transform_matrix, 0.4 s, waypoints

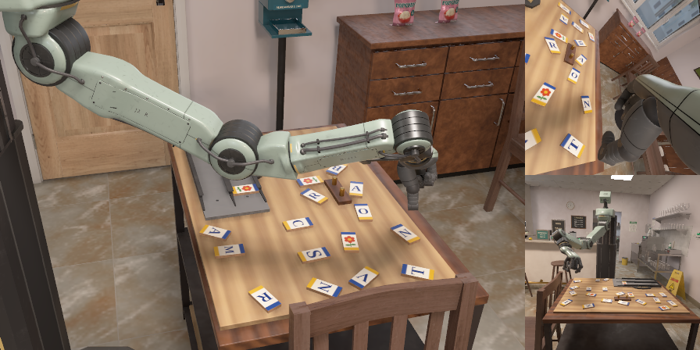R 835 -16 217, 22 -3 -97, 28 96 3, 31, tips 21 22 131, 21 91 132, 8 52 90, -13 48 79. Base. Camera 470 -1107 944, 2 85 -52, 100 -1 1
matrix: -0.934 0.278 0.223 0.835 0.278 0.960 -0.031 -0.016 -0.222 0.033 -0.974 0.217; gripper: 0.031; thumb: 0.021 0.022 0.131; index: 0.021 0.091 0.132; middle: 0.008 0.052 0.090; ring: -0.013 0.048 0.079
base: 0.000 0.000 0.000

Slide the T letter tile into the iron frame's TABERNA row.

matrix: -0.913 0.322 0.252 0.871 0.320 0.946 -0.049 -0.045 -0.255 0.036 -0.966 0.231; thumb: 0.021 0.021 0.131; index: 0.022 0.092 0.132; ring: -0.013 0.048 0.080
base: 0.001 0.000 0.000
